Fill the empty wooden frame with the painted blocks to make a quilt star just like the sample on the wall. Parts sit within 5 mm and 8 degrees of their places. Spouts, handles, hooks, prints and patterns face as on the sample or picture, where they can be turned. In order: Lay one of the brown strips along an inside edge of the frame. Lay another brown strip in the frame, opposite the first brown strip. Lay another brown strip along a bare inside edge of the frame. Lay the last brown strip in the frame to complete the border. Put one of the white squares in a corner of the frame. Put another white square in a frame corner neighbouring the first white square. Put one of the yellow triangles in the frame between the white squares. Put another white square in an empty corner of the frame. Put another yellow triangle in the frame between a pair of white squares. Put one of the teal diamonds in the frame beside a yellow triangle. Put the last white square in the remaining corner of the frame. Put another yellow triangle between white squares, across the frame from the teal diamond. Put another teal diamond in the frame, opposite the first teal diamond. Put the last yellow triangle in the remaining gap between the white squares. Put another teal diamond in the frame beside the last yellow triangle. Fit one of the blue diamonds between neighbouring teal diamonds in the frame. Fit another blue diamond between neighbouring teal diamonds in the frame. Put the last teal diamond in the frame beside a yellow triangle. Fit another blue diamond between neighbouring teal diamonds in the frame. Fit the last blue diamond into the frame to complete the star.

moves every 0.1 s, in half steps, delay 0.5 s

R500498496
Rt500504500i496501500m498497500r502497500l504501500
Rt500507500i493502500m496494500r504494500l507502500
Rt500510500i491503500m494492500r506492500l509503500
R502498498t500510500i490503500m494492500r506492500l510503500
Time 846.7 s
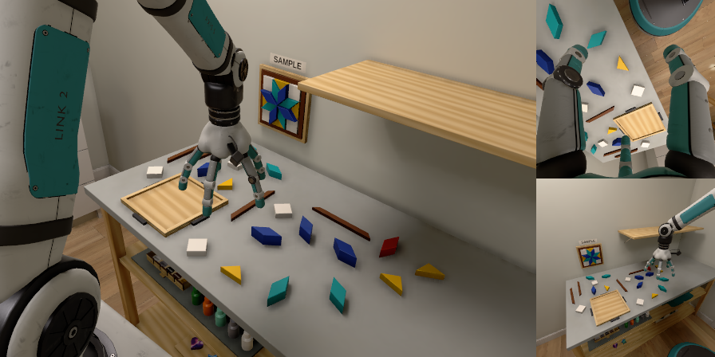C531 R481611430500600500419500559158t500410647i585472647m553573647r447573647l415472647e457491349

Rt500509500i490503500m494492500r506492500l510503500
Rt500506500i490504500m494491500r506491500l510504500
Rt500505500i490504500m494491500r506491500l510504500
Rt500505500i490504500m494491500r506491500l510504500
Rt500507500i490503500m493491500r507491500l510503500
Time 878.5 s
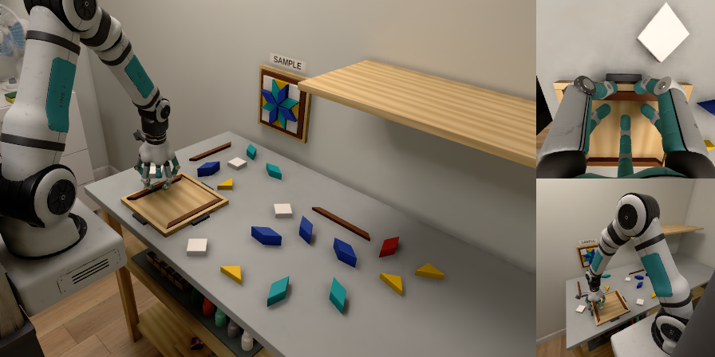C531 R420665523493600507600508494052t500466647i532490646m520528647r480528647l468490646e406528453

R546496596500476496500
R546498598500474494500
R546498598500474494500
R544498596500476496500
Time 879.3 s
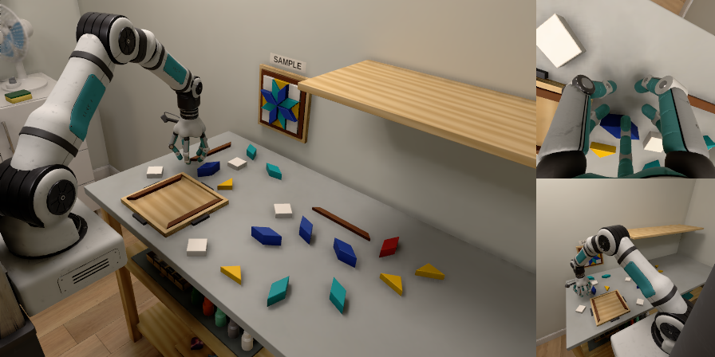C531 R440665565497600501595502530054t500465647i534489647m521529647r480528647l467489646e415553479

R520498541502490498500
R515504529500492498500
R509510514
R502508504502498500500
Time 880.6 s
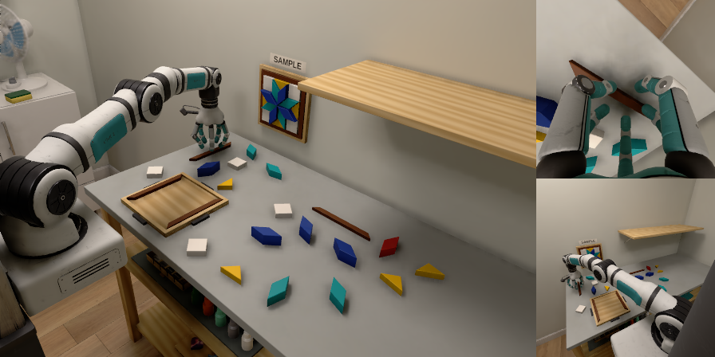C531 R452667590500600500587500549054t500465647i534489647m521529647r480528647l467489646e421590493

R498528498
R498522498
R498510496
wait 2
Rt500502500i499501500m499499500r501498500l501500500
Rt500506500i495502500m497496500r503495500l505502500
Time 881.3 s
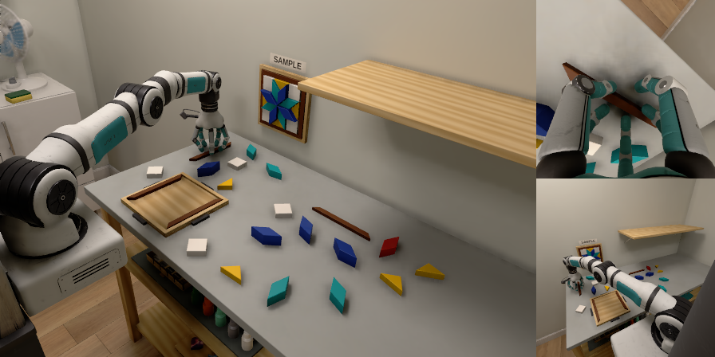C531 R451672590500600500587500549054t500465647i534489647m521529647r480528647l467489646e421594493

Rt500509500i492503500m495493500r505492500l508503500
Rt500506500i490503500m494491500r503495500l510503500
Rt500506500i495502500m497496500r503495500l505501500
Rt500505500i495502500m497496500r503496500l500500499
Rt500503498i497501498m497497498r503496498l504501498
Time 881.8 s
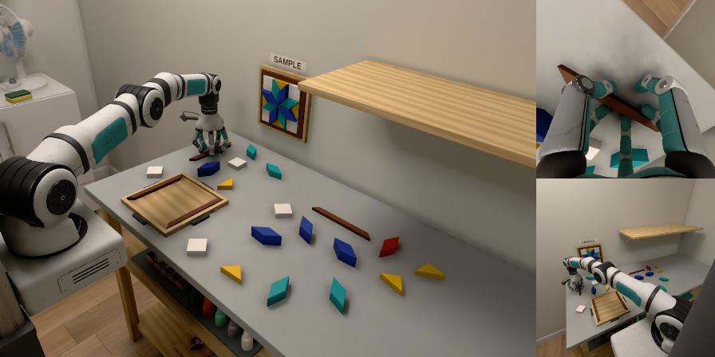C531 R451673590500600500587500549053t500466647i533489647m520528647r480528647l467489646e421594493

Rt500503498i497501498r504496497l506501498
R500496496
R500482496r503497498
R500466492500502500500
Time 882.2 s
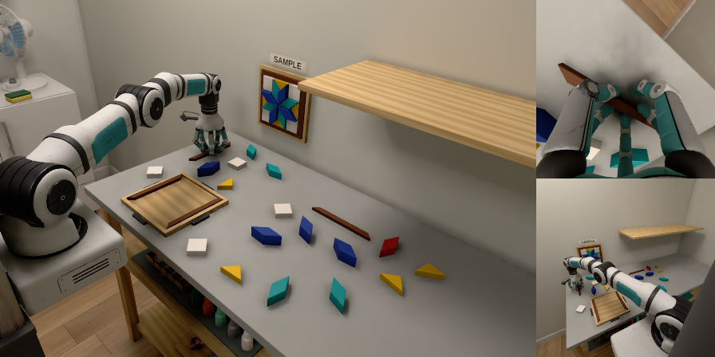C531 R451673590500600500587500549038t500474647i525492647m516521647r483522647l474492647e421594493

R499452478500512500500m497499499
R500446464500522500500
R502456452500530500500
R502474446500534500500
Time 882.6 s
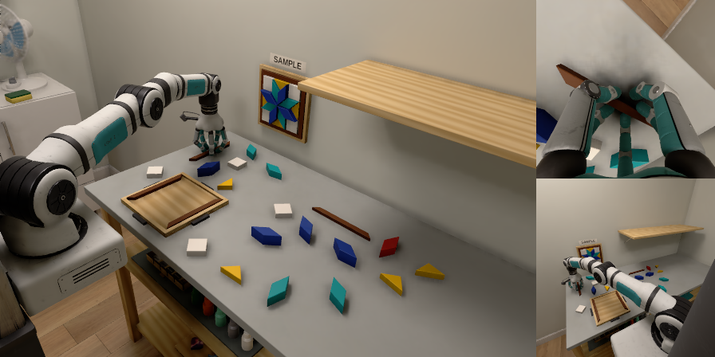C531 R451673590500600500587500549034t500475646i522493645m516519646r485521646l474492647e421593493

R502488444500536500500
R502494444500536500500
R500498444500536500500
R500498444500536500500
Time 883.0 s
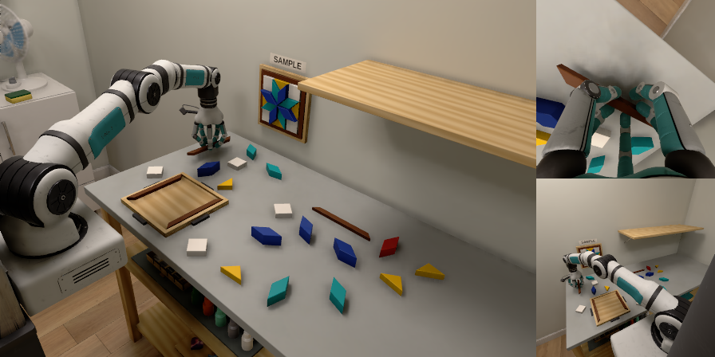C531 R451664585500600500592500539034t500475646i521493645m516519646r484520646l474492647e420576489

R500496444498536500500
R502496444498536500500
R502498444500536500500
R502498444500536500500
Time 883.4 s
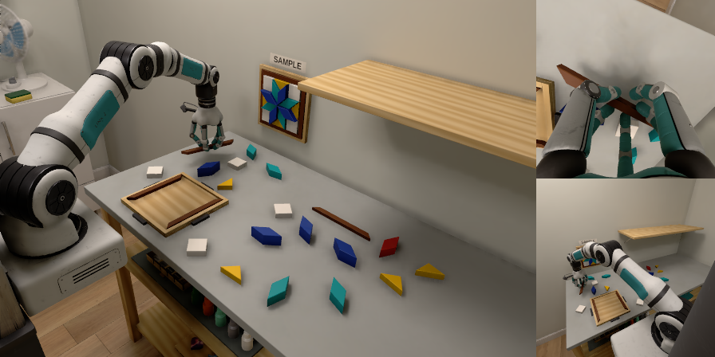C531 R451662574500600500599500513034t500475646i521493645m516519646r485520646l474492647e420561482

R500496444500536500500
R500498446500536500500
R502498446500536500500
R502498444500536500500
